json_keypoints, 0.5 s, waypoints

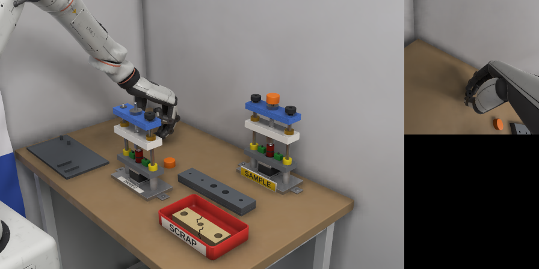R 740 241 33, -1 0 -100, 94 -33 -1, 14, tips 22 48 176, 33 84 177, 9 83 177, -14 58 86, -30 57 78. Base. Camera -166 -754 651, 67 61 -42, 66 -75 -1
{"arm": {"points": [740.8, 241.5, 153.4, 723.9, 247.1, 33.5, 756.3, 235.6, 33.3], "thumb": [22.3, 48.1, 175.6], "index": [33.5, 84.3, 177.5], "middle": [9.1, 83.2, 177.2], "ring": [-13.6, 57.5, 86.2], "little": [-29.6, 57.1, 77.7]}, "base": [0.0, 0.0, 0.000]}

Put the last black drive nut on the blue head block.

{"arm": {"points": [740.4, 241.6, 165.4, 730.1, 244.8, 45.5, 749.0, 238.2, 45.4], "thumb": [23.3, 69.2, 168.6], "index": [31.7, 74.4, 174.4], "middle": [8.3, 73.7, 173.0], "ring": [-14.4, 58.9, 81.1], "little": [-30.2, 58.9, 73.3]}, "base": [-0.1, 0.0, 0.000]}
